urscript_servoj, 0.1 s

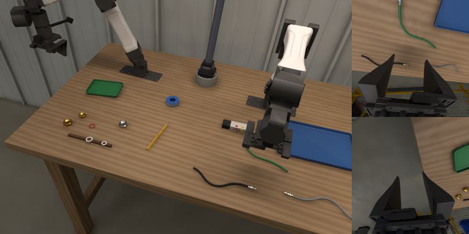R joints -59 22 80 79 90 -56, 206 -613 913, -1 1 -100, 4 100 1, 57. L joints 0 26 74 81 90 2, 397 296 913, -3 0 -100, -3 100 0, 75. Camera 1046 244 1541, -69 -26 -67, -37 93 3
servoj([-1.0234, 0.3827, 1.3999, 1.3729, 1.5770, -0.9854]) # right
rq_move(60) # right
servoj([0.0065, 0.4599, 1.2933, 1.4214, 1.5694, 0.0395]) # left
rq_move(0) # left

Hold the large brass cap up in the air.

servoj([-0.9073, 0.3855, 1.4033, 1.3413, 1.5956, -0.7769]) # right
rq_move(91) # right
